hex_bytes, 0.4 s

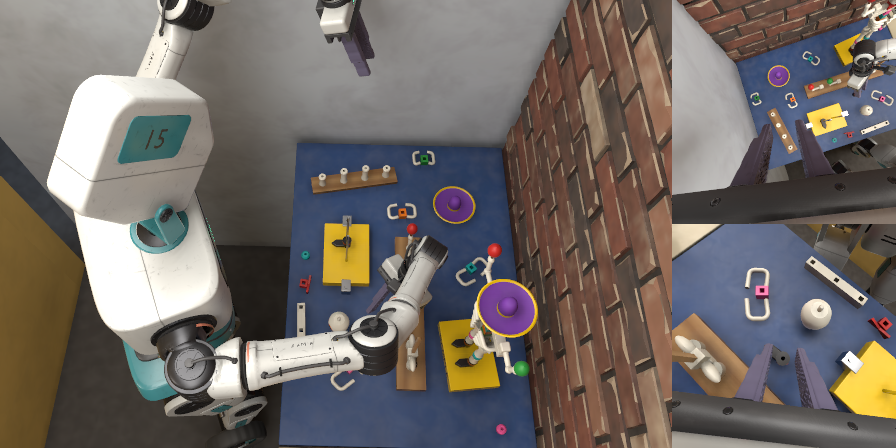R 116 1408 446, -38 89 -26, -56 0 83, 34. L 68 932 821, 34 94 -7, -20 0 -98, 34. Base. Camera 1474, 1 90 44, 100 -1 0

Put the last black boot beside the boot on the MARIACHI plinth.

7B980A87D800800800BCD800800800800800800BBC800800800
